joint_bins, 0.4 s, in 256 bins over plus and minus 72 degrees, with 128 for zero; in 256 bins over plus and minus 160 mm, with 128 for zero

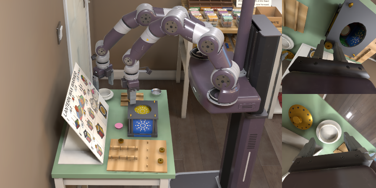R joints 3 56 16 65 0 43 -134, 565 -213 70, 0 0 -100, -74 -67 0, 92. L joints -26 29 29 86 0 36 37, 436 5 132, -1 0 -100, -18 98 0, 32. Torso joints 758. Base. Camera 552 1551 1213, -9 -82 -56, -100 9 1

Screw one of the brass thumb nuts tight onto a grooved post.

128 128 128 128 128 128 128 251 128 128 128 128 127 128 210 88 128 128 128 128
